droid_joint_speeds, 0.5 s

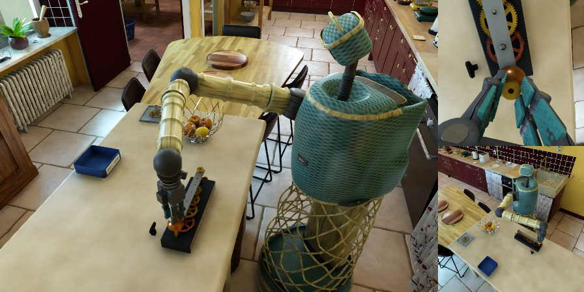R joints 108 24 78 91 106 85 -132, 777 17 177, 1 0 -100, -29 96 0, 25. Torso joints 642. Base. Camera 990 737 1037, -38 -70 -61, -88 48 0

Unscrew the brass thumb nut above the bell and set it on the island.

[-0.05, 0.01, 0.06, -0.01, -0.03, 0.04, -0.89, 0.87, 0.000, 0.000, 0.000, 0.000]
